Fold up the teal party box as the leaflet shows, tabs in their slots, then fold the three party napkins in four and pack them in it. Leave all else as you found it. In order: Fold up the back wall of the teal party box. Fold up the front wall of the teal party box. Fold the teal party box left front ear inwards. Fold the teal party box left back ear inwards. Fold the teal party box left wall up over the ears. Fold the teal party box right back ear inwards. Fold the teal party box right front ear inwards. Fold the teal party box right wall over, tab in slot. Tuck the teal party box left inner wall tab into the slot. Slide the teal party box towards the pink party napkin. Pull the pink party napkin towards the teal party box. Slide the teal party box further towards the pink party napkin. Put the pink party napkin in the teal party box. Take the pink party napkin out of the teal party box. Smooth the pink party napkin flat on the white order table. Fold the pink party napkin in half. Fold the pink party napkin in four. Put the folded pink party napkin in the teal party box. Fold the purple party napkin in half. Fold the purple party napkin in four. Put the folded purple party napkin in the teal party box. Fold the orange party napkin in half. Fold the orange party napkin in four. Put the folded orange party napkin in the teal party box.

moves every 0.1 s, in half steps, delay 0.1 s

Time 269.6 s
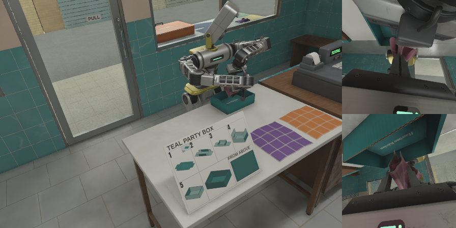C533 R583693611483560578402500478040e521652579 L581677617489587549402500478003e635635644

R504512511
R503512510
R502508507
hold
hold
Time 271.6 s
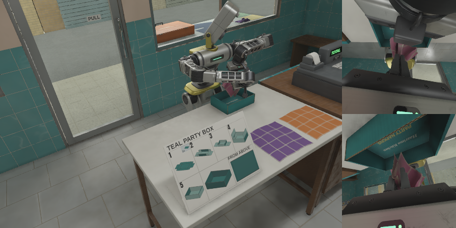C533 R586693613481572567404500473010e525645581 L583675620490593535404500472003e643629650

R518488503476490492500 L512496517476490492500
R519490505476488492500 L512498517476490492500
R519492502476490492500 L512502517476490492500
R519496505475490490500 L512506517477490490500
R519498505476490489500 L511510516477490490500
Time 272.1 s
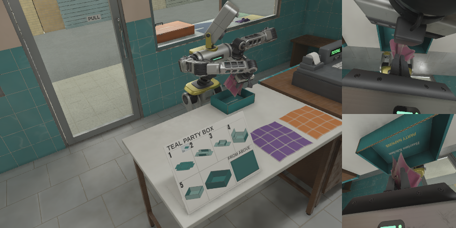C533 R591691614481586547407500463010e530638584 L586675625495599511407500463003e649623659

R519502507476490489500 L511512516477490490500
R521504506477490490500 L512516517476490489500e508474532
R519506507479490488500 L512518517477488487500
R519508507477490487500 L512520517477488487500
R518508509477490487500 L512522517479490488500
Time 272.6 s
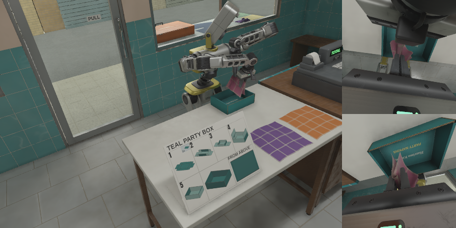C533 R597692616487596525411500454010e534632587 L589679629506599489411500454003e651617666

R518508509479490488500 L512522517480492490500
R512506507486494492500 L507514511488494493500
hold
hold
hold
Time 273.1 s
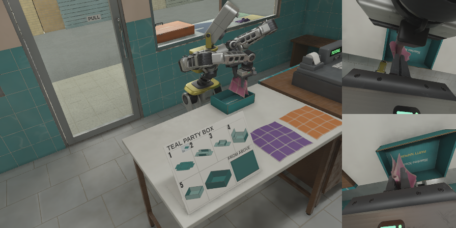C533 R600693618493599512414500449010e535629589 L591683632513597478414500449003e651615668

L499500502500500500500
hold
hold
hold
hold
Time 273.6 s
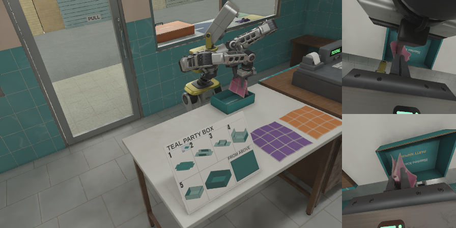C533 R600693618493599512414500449010e535629589 L591683632513597478414500449003e651615668

hold
hold
hold
hold
hold
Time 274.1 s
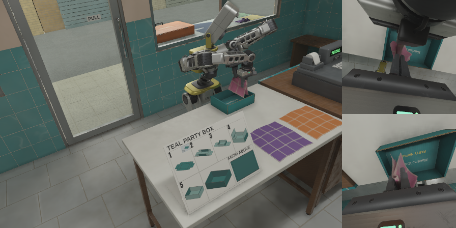C533 R600693618493599512414500449010e535629589 L591683632513597478414500449003e651615668

hold
R497500498 L497500498
R478502486 L480502487
R458502473 L458502475
R449502468 L446504468
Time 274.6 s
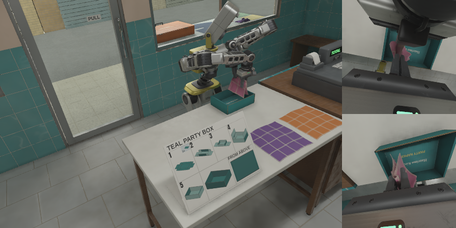C533 R597693616493599512414500449010e530630587 L588683630513597478414500449003e646614664

R448502470 L446504468
R448504470 L449504468
R448504470e445498490 L449502468
R449504468 L449504468
R452504471 L451506472
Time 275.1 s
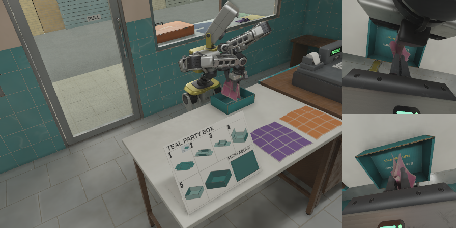C533 R582694607493599512414500449010e515630584 L574684621513597478414500449003e632614654

R462512478 L463512479e459502481
R475520486 L477518484
R485522491 L485522491
R487524490 L486524492
R495530496 L495530496
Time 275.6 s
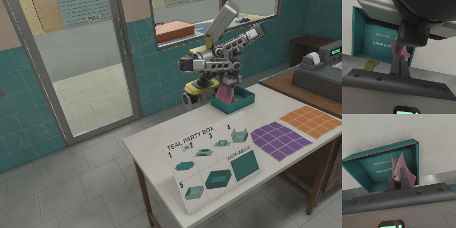C533 R574698603493599512414500449010e508633582 L566688617513597478414500449003e625616649

R506536505 L505536504
R519532512499500502500 L517532511498500503500
R525522514496500505500 L523524516496500505500
R526518515497500508500 L528518516496500505500
R526518515497500508500 L528518516498500506500
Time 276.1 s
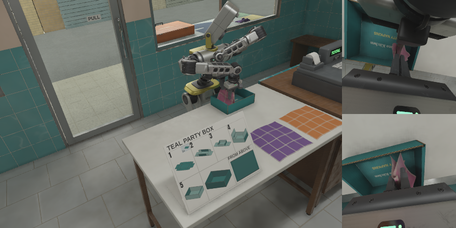C533 R578706605490599511414497449010e516636582 L569696619511596476414497449003e630619650

R525522514496500505500 L528520516497500508500
R525522514495500506500 L528524516497500508500
R522524514495500506500 L525526517495500506500
R520524513495500506500 L525524517495500506500
R519524512495500506500 L525526514497500508500e531506516
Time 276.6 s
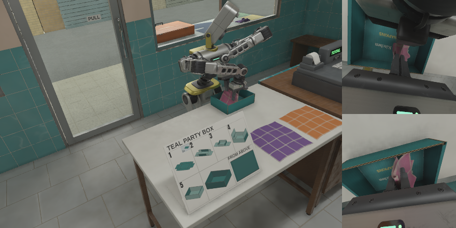C533 R584712608484598507414490449010e528637583 L576702623504596472414490450003e639621653

R519526512497500508500 L523528513497498508500
R517528511497500508500 L521528512495498506500
R515526509496500505500 L519526512496500505500
R509516505 L511516509
hold
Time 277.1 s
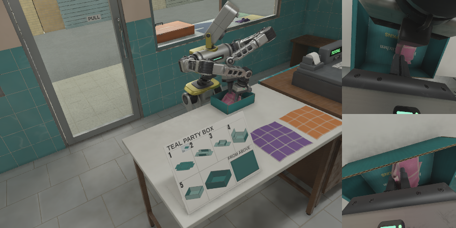C533 R589719611478598504415483450010e537641586 L582709627499595469415483450003e646624656

R500500500 L500500500500500500500
hold
R502500501500500500510
R502498501500500500504 L500502500
R503498500500500500513 L503504500
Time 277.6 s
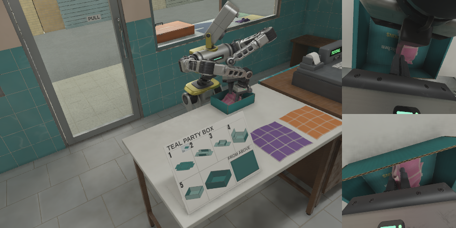C533 R589719611478598503415483450017e537641586 L582710627499595469415483450003e646624656

R504498501
R506498505 L505504504
R514496511 L511512509
R526492515 L517522511
R531490519e534494518 L521526512
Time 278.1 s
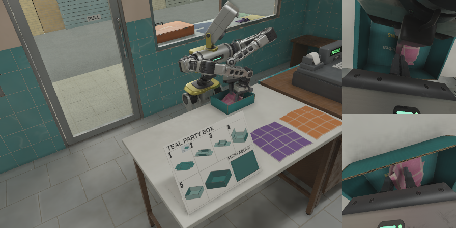C533 R591718613478598504415483450026e541641587 L584712628499595469415483450003e648626656

R531490519 L521524512
R526494515 L519520512
R521500512 L515518509
R517504511 L514516508
R515502509 L511514509
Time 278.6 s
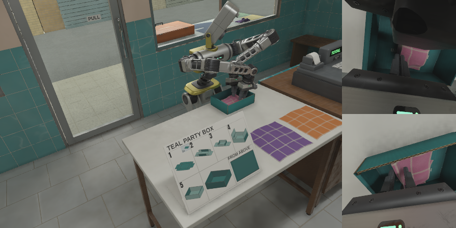C533 R599717617478598503415483450026e547640591 L589718631499595469415483450003e652629657

R509500507 L508510506
hold
hold
hold
L501500498500500500510
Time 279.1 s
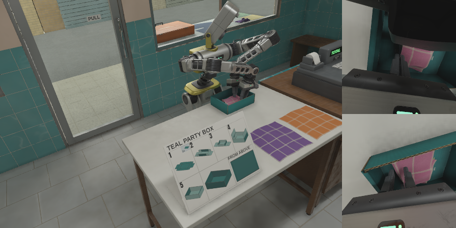C533 R600717618478598503415483450026e548641592 L591719632499595469415483450003e652630657

R503500500 L501500498500500500518
hold
R503500502 L502498501
R505496504 L509492507
R508488506 L519484512
